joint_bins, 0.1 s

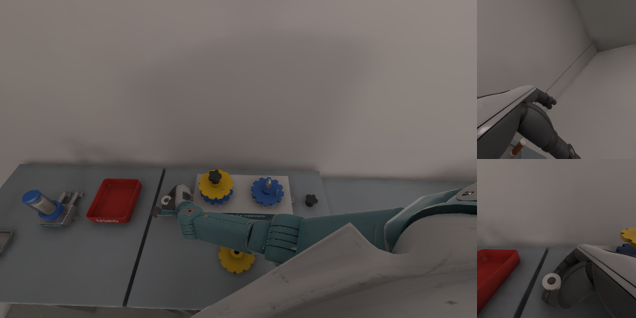R joints 24 -6 -46 46 -50 -33 140, 529 6 863, 45 54 -71, 77 -64 0, 19, tips 16 23 124, 15 70 125, 6 44 73. L joints -34 16 11 113 44 28 56, 364 375 1142, 92 -36 13, -31 -90 -29, 96, tips 15 12 123, 21 -106 124, 4 -106 125. Torso joints 496. Base. Head -28 51. Camera 89 -36 1547, 56 -30 -78, -47 -88 0

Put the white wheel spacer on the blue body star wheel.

126 130 128 135 133 125 122 10 127 127 128 127 129 128 128 128 127 128 128 128 128 128 128 128 255 128 128 128 128 128 128 128 128 128 128 128 128 128 128 128
